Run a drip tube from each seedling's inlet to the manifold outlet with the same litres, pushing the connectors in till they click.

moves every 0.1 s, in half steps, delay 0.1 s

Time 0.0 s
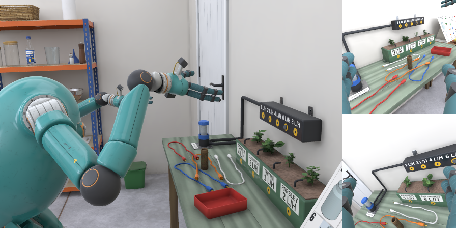C511 R524528507580511559550541424126t500425646i512574647m488574647e457576424 L463564621586507450449515415126t500575645i512426647m488426647e344589663

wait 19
R498492500 L500492500e503504496
R498474498500500498500e495470495 L498474500500500498500e509502489
R496454499e491450491 L498456500e510492487
R498448498e491444493 L498450500502500498500e512480486
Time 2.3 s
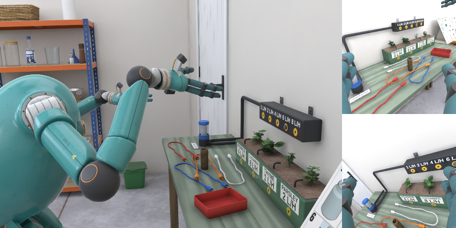C511 R523523506580510559551541424126t500425646i512574647m488574647e456573424 L462560621586506450449515415126t500575645i512426647m488426647e345589662

R500452500502500500500e489446495 L500452500e508474487
R502468502e483456496 L502468502500500502500e504474485
R504488501498500502500e486470498 L502486502499500504500e500484484
R504508501e492490499 L502504500
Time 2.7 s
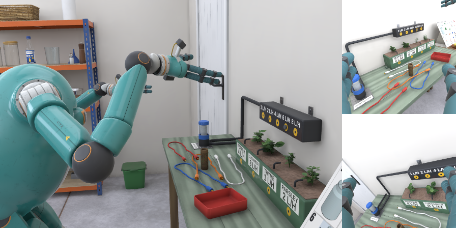C511 R523514506580509559551541424126t500425646i512574647m488574647e454561423 L462550621586506450449516415126t500575645i512426647m488426647e347584659

hold
hold
L498494500
hold
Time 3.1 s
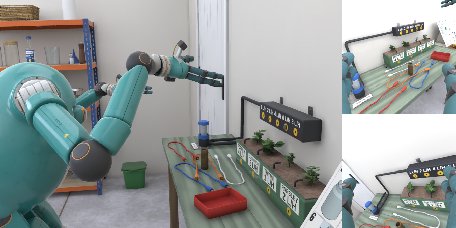C511 R524515507580511559551541424126t500425646i512574647m488574647e453560422 L463552621586507450449515415126t500575645i512426647m488426647e347584658

R497498506502496502500t500507500i500493500m500493500 L501492496498502498500t500492500i500508500m500508500
R489498520502490502500t500512500i500488500m500488500 L502480488491504495500t500488500i500512500m500512500
R471498540504478501500t500511500i500489500m500489500 L504454473480508489500t500489500i500511500m500511500
R447494568508462503500t500509499i500490499m500490499 L504420457467516480500t500491500i500511500m500511500
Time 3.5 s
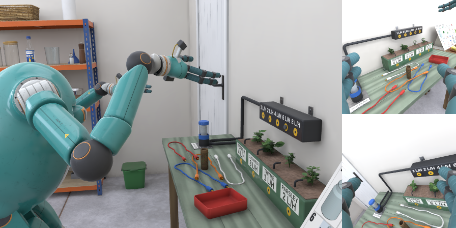C511 R522515510577511563554542427113t500434646i512564647m488564647e453560423 L463548619585502448448512416113t500566646i512436647m488436647e348584658

R423486587513448506500t500507500i500489500m500489500 L506392451450522476500t500493500i500511500m500511500
R400474596519436508500t500506500i500489500m500489500 L506372455434524477500t500494500i500511500m500511500
R387462592527432508500t500506500i500488500m500488500 L509368464427524482500t500494500i500511500m500511500
R385448574534436512500t500507499i500489497m500489497 L514386482428522493500t500494499i500511497m500511497
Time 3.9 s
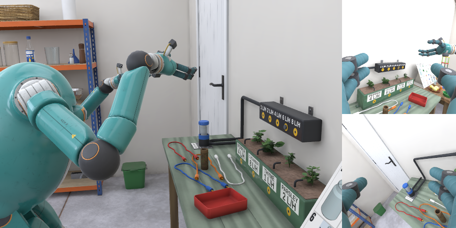C511 R503511529545505589575552460092t500443646i512552647m488552647e457561426 L464523609574466442435489425092t500557646i512448647m488448647e363592654

R393442557534442514500t500507500i500489493m500489493 L519408493432518503500t500493499i500511493m500511493
R422450535530456512500t500508500i500487487m500487487 L518440500448514507500t500492500i500512487m500512487e522450543
R450460517524470511500t500509498i500488487m500488487 L514466502465512509500t500491498i500512487m500512487e525486509
R463464509520478511500t500509494i500489491m500489491 L517480504471508510500t500491494i500511490m500511490
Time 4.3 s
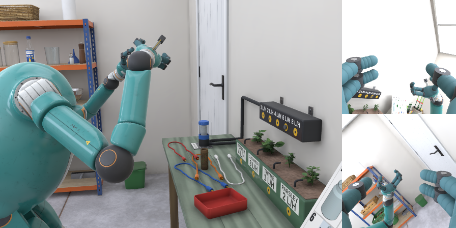C511 R482500540510485598577564502066t500452646i512535637m488535637e463568438 L468505607568444452428459445067t500549645i512464637m488464637e374586658

R465466507518480512500t500509491i500490496m500490496 L519482506471506512500t500491491i500511496m500511496e560554435
R465466507518480512500t500510487i500491498m500491498 L519482506472506514500t500490488i500509499m500509499e560546435
R463448507527474523500t500511489i500494499m500494499 L529486506462510521500t500489490i500505500m500505500e576544419
R462424503540466539500t500509493i500495500m500495500 L547494506446516535500t500491493i500505500m500505500e602544385
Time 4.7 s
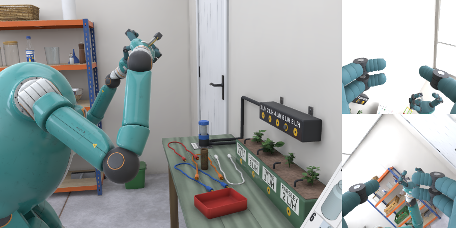C511 R474492541496471596569569523041t500465634i512523631m488523631e466571445 L472501608571441461430441460042t500535634i512476631m488476631e386595648

R478422501541468549500t500507497 L557506502441518544500t500493497e603530377
R502436502531476554500t500505500e513492520 L552516495448516545500t500494499e581510396
R519452506524482555500t500505500e510464481 L545526492454514545500t500495500e562498419
R522472511514488547500t500504499i500499499m500499499e509468479 L535530489463510539500t500496499i500501499m500501499e545494442
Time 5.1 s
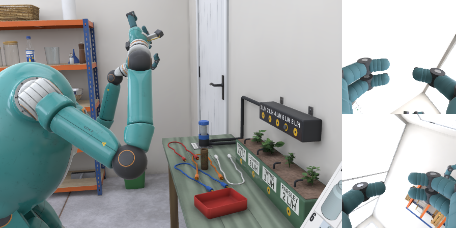C511 R471476542494445583532578554029t500474629i512520631m488520631e470572453 L483503607584453472450413498029t500526630i512480631m488480631e405601624

R524492517507492539500t500507498i500496498m500496498e509506525 L527530488470508534500t500493498i500504498m500504498
R527500521503494540500t500501500i500499500m500499500e509536569 L523530489474506532500t500499499i500501499m500501499
R529500522500494542500t500501501i500501501m500501501e508540588 L523532489474506532500t500495498i500504498m500504498e522490483
R537520535491494554500t500500501i500502501m500502501 L524548481467508543500t500500501i500498501m500498501e524488481
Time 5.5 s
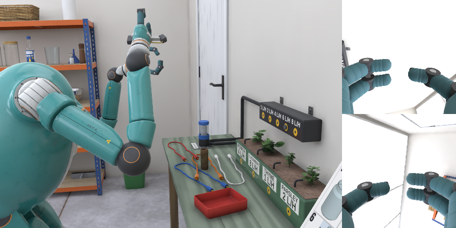C511 R477474545507440580504580560022t500479629i512518630m488518630e472572458 L490510605592470476475406521022t500521628i512482630m488482630e413600614

R544546557483492567500 L525570474457508558500e532484467
R537574568472492574500 L516584470452504567500e535482457
R524596571461492574500 L504590469455500573500t500501501e531480472
R503616566453494569500 L488594471457494574500e519478518
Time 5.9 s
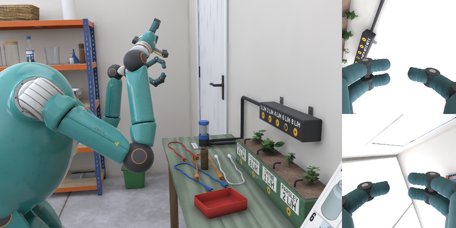C511 R486486558527462589461580546024t500479629i512520631m488520631e473578476 L494526599597505476516415550023t500521629i512481630m488481630e419597607

R488626558448494563500 L477594477461488574500e512478557
R475622540449494553500 L466584486469482567500e509478565
R469608522451494543500 L461570493477480558500e507472568
R465598511454496536500 L457558494481482553500e496454609
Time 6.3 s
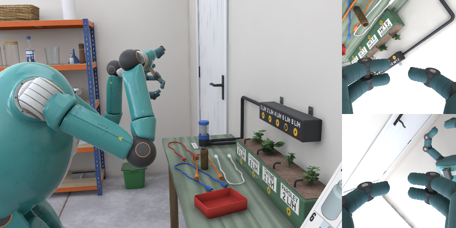C511 R483513569530509595426566517024t500479629i512520631m488520631e474575480 L488546595586547480545447572024t500521630i512480630m488480630e422593614

R462594501454496532500 L451554498485480550500e486426651
R461590493454498530500 L446550507490476548500e482404650
R460588485453498528500 L443548512492474547500e481400618
R451594466443500528500e519452479 L435542515492470549500e482392595
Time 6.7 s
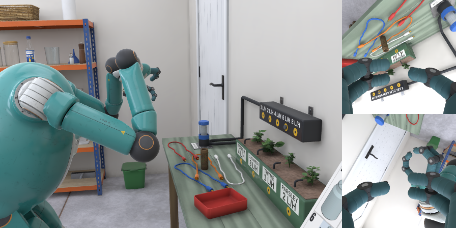C511 R475535568522547586412548496024t500479629i512520631m488520631e477571480 L476559597567573489546471584024t500521630i512480630m488480630e419579642

R442606443431502529500e533410447 L430538519496466549500e484388579
R441602421423504526500e535374429 L440526520501470540500e489410554
R447590402420506523500e526360438 L457514514501480526500e494442529
R458564397427508516500e515376462 L479504507500490514500e498468512
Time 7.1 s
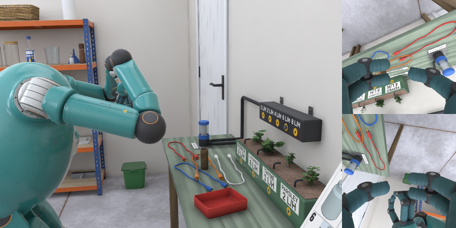C511 R463557554510586550404523481024t500479629i512520631m488520631e483554471 L463566601543590501531484594024t500521630i512480630m488480630e416557659

R471542405437508510500e506400483
R482522428452504504500e501418492
R490510453468502502500e499438494
R495504476484500500500e500466498
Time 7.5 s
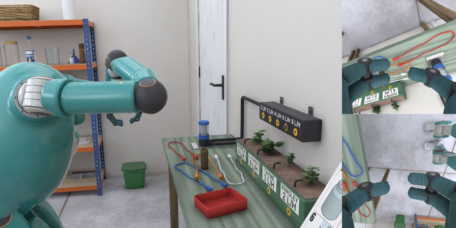C511 R457566534506599511402509480024t500479629i512520631m488520631e485531464 L461567602539592502529485594024t500521630i512480630m488480630e416553660

Re500490500
hold
R500500502
hold
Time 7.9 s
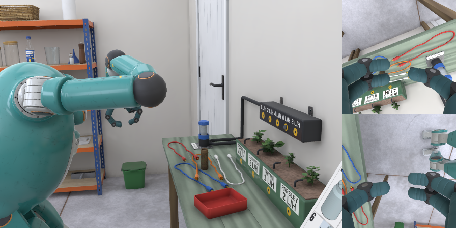C511 R456566532506600507402508480024t500479629i512520631m488520631e484526464 L461567602539592502529485594024t500521630i512480630m488480630e416553660

hold
B502500499
B509500497
B520499493
B532499489
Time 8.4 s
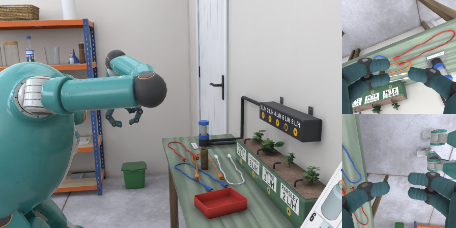C511 R457566532507600507402508480024t500479629i512520631m488520631e485527464 L462566602539592502530485594024t500521630i512480630m488480630e417553661

B543498485
B552498482
B558498479
B562497477
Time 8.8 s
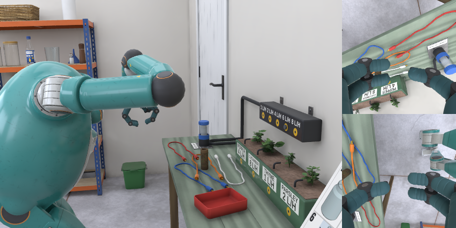C511 R474566533507600506402508485024t500479629i512520631m488520631e499527463 L482567602539592500534485593024t500521630i512480630m488480630e440553663

B565497477
B565497477
B562497478
B557497479
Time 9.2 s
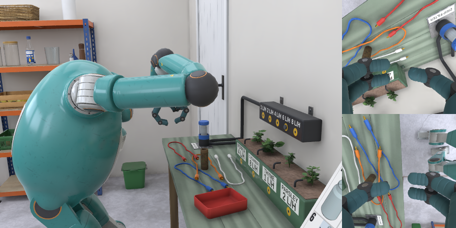C511 R501566533507600506401508491024t500479629i512520631m488520631e521527461 L514567601539592498540485590024t500521630i512480630m488480630e476553664

B551498482
B543498485
B533499488
B521499492
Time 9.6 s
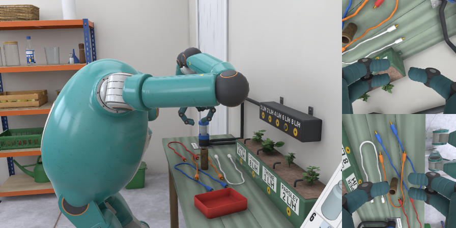C511 R524567531507600505400507497024t500479629i512520631m488520631e539527459 L540567599539592495545485588024t500521630i512480630m488480630e505553664

R494498499500500500500 B509500496
hold
hold
hold
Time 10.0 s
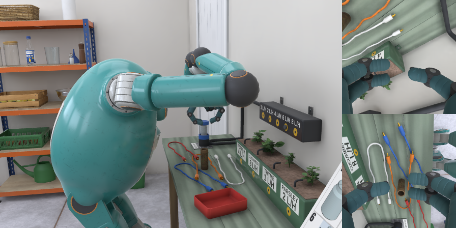C511 R529566530507600505400507499024t500479629i512520631m488520631e543527457 L546567598539592495547485587024t500521630i512480630m488480630e512553663

hold
hold
hold
hold
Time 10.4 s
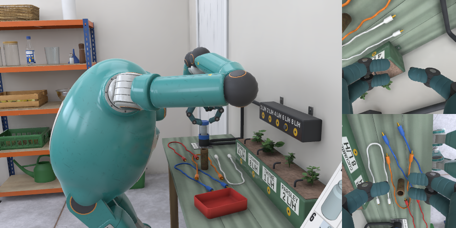C511 R528566530507600505400507499024t500479629i512520631m488520631e543527458 L546567598539592495547485587024t500521630i512480630m488480630e512553663

L492508485500500502500t500506500i500493500m500493500e506490497
L481518464499500504500t500512501i500488500m500488500e515480492
L467532436496502513500e530466480
L456544413495504521500e544458464
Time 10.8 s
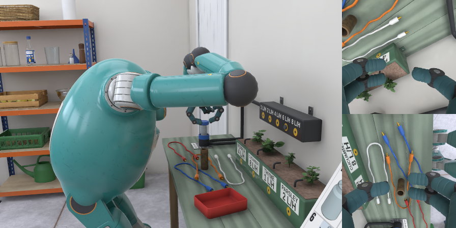C511 R528566530507600505400507499024t500479629i512520631m488520631e543527458 L543570592537593494547487587039t500529630i512473631m488473631e514551662

L451552404495502523500e550456451
L452558410495502523500t500501499e544486440
L460556427496502519500t500500499e533520443
L473552447498502512500
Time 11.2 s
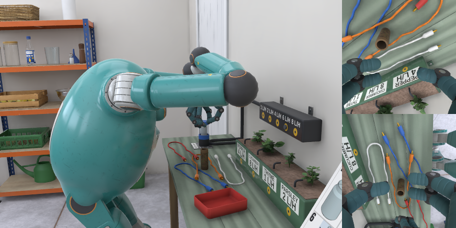C511 R528566530507600505400507499024t500479629i512520631m488520631e543527458 L532582573521597491550497587047t500533630i512468631m488469631e524544652

L484554468499500506500
L489554481498500502500
L495542491
L500526498
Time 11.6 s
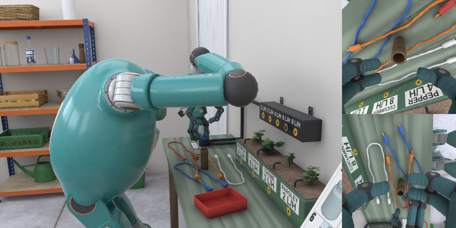C511 R528566530507600505400507499024t500479629i512520631m488520631e543527458 L529593566517598491550500587047t500533629i512468631m488468631e526553645

L500512500
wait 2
L500500500
hold
L500506500
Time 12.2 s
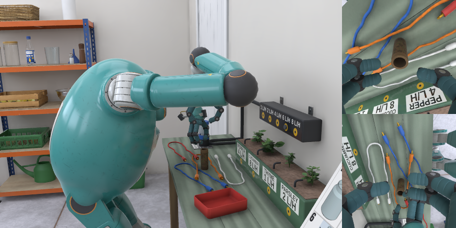C511 R528566530507600505400507499024t500479629i512520631m488520631e543527458 L529595566517598490550500587047t500533629i512468631m488468631e525555645

L500514500
L502526500
L504536499
L506540497
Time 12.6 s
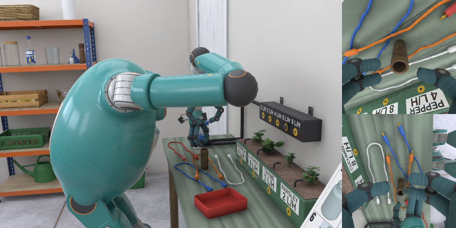C511 R528566530507600505400507499024t500479629i512520631m488520631e543527458 L529600566517598490550500587047t500533629i512468631m488468631e524557645

L506540497t500497500i500504500m500504500
L504530497t500496500i500505500m500505500
L502518498i500505500m500505500
L502508498t500494500i500505500m500505500
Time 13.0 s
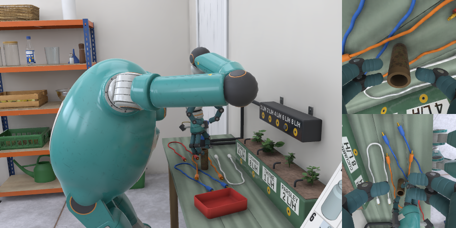C511 R528566530507600505400507499024t500479629i512520631m488520631e543527458 L530607566517598491550499586041t500530630i512472631m488472631e522562646

Li500505500m500505500
Li500505500m500505500
Lt500498500i500505500m500505500
Lt500498500i500505500m500505500
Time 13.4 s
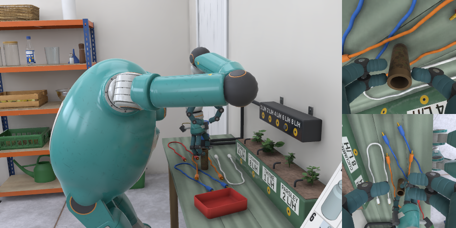C511 R528566530507600505400507499024t500479629i512520631m488520631e543527458 L530608566517598490550499586031t500525630i512477630m488477630e522562645

Lt500497500i500505500m500505500
Lt500496500i500505500m500505500
Lt500501500i500505500m500499500
Li500505500
